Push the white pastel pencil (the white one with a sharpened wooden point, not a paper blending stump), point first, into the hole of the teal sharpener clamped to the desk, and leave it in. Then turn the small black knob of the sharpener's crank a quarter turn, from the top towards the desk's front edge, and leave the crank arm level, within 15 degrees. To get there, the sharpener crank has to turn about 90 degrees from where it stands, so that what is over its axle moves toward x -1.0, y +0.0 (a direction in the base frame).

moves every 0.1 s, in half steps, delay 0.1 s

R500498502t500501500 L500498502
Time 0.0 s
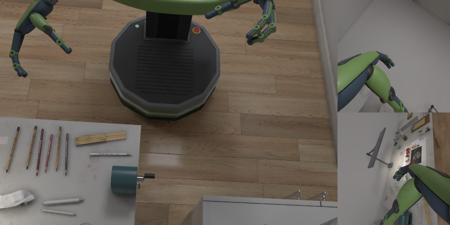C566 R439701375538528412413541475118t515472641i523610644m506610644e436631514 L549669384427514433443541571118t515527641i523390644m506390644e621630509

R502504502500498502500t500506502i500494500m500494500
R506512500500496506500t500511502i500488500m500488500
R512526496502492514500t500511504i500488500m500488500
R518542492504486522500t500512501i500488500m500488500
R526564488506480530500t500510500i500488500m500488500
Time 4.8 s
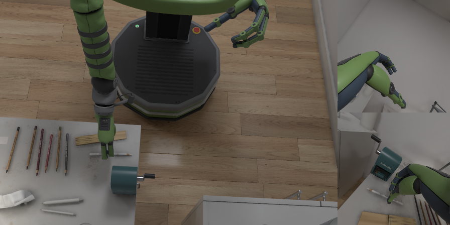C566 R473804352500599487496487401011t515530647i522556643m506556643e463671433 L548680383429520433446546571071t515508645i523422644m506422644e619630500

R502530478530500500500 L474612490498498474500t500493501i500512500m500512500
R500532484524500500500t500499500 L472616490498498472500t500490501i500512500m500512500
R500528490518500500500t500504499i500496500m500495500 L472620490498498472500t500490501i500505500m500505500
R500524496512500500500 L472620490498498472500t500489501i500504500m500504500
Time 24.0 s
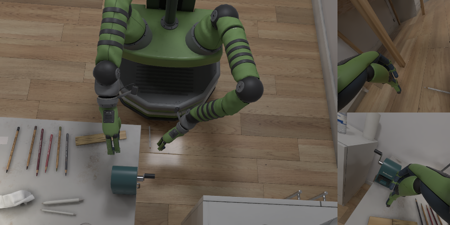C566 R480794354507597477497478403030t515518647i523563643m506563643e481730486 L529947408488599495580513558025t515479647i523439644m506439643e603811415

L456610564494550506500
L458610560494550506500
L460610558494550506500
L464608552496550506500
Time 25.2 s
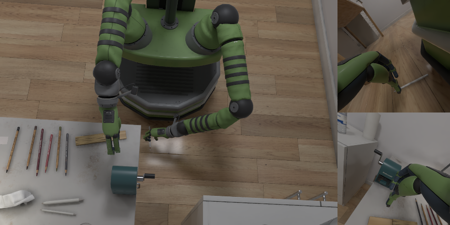C566 R480794354507597477497478403030t515518647i523563643m506563643e481730486 L516983426480598499598521505025t515479647i523439644m506439643e607856420

hold
hold
L498498500
L496498498
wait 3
L496506502500500494500t500497500i500503500m500502500
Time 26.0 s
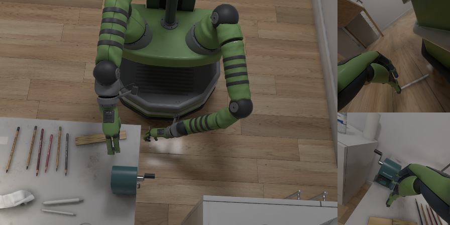C566 R480794354507597477497478403030t515518647i523563643m506563643e481730485 L516983425479598499598521505025t515479647i523439644m506439643e607856420

L492516502500500488500t500495500i500505500m500504500
L484530504500502474500t500499500i500501499m501500500
L478542504502502464500t500493500i500504498m500502499
L474548504502502458500t500498500i500501500m500502500
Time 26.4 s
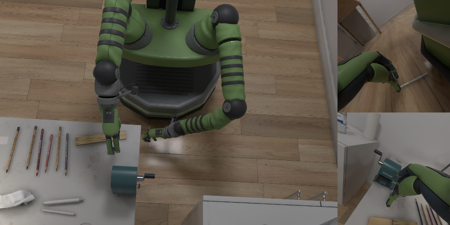C566 R480794354507597477497478403030t515518647i523563643m506563643e481730486 L514987426490600500599510505019t515476647i523442643m506441643e592852417

L474550502500500460500t500496500i500502500m500501500
R500498502 L480544502500500468500t501490500i499506499m500503500
L486536500498500478500t500501500i500500501m500501501
L494528500
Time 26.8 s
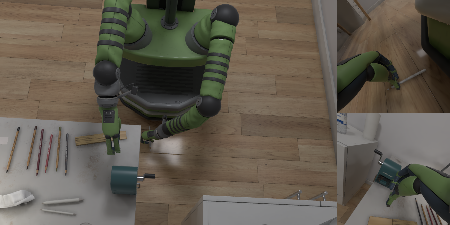C566 R480794354507597477497478403030t515518647i523563643m506563643e481730485 L512994426509600501600491505008t515468647i522447643m506444643e571849418

L498524502
L500518502
L500512502500500500500
hold
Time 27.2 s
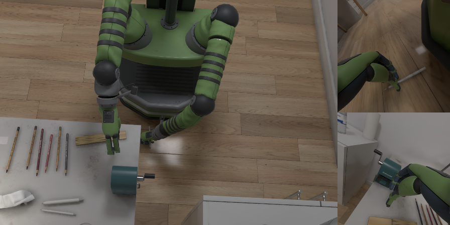C566 R479794354507597477497478403030t515518647i523563643m506563643e481730486 L511998427512599500599488505014t515474647i523445644m506444644e564851420

L502506500i501498500
Lm500499500
Li501497501
hold
Li501496502
Lt500501500
L504504500m501498501
Lt500496499i500502501m500504500
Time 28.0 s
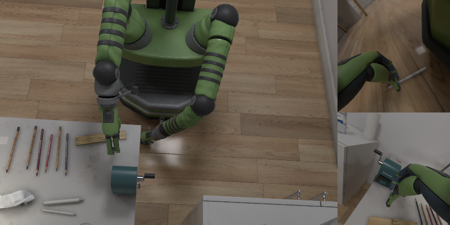C566 R479794354507597477497478403030t515518647i523563643m506563643e481730485 L511998426512599500599488505014t515474647i523445643m506444643e565852420

Li500503501
L504504502t500495500m500505500
L506504502t500494500i499504499m500502499
Lt501484499i498510496m500505498
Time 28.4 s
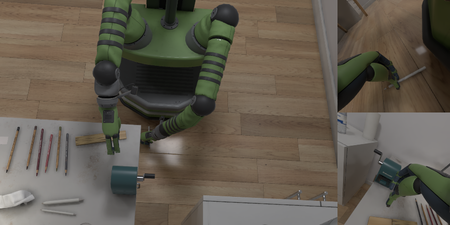C566 R479794354507597477497478403030t515518647i523563643m506563643e481730485 L511998426511599500599489505006t515469646i523447644m506449643e565852420

Lt500491500i499506498m500503499
Lt500494500i499503500
Lt500496500i500501500m500501500
hold
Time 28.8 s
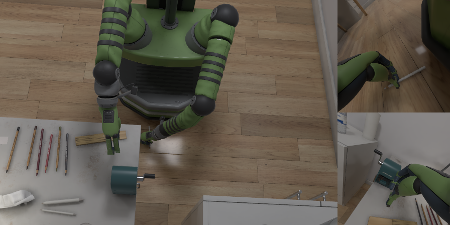C566 R479794354507597477497478403030t515518647i523563643m506563643e481730485 L512998426512599500599488505002t515467646i523450643m506449643e565852420

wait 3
L502500500t501496500
L502498500
L502494500
L502488502
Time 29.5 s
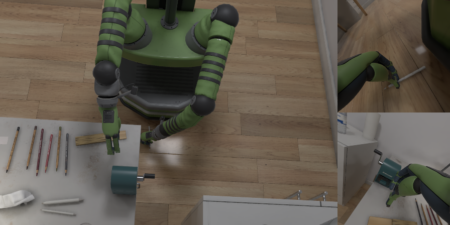C566 R479794354507597477497478403030t515518647i523563643m506563643e481730485 L512998426512599500599488505002t515467646i523449643m506449643e565851420

L502482502
L500476502
L500474500i500502500
L500478500i500501500
